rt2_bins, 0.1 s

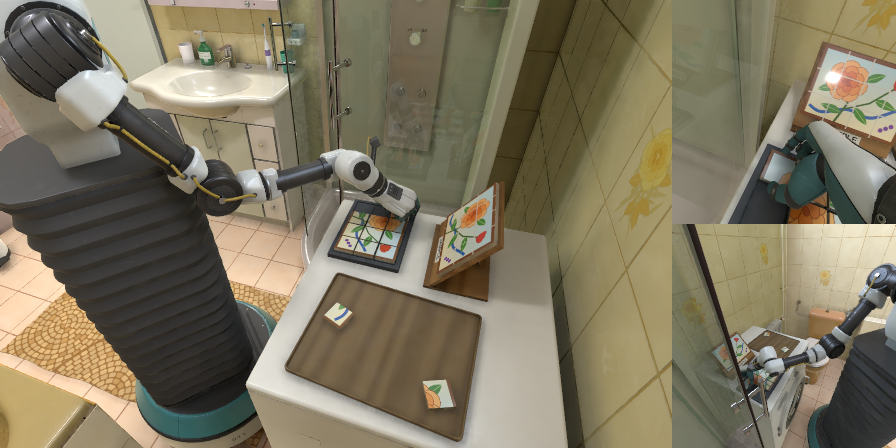R 615 -283 31, 29 26 -92, 66 -75 -1, 28, tips 15 16 124, 15 74 125, 7 45 63, -10 42 56, -22 42 51. Base. Camera 108 -892 674, 34 67 -66, 88 -48 -4

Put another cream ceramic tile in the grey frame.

0 128 128 127 128 128 128 221 128 122 129 127 134 129 128 128 128 128 128 128 128 128 128 128 128 128
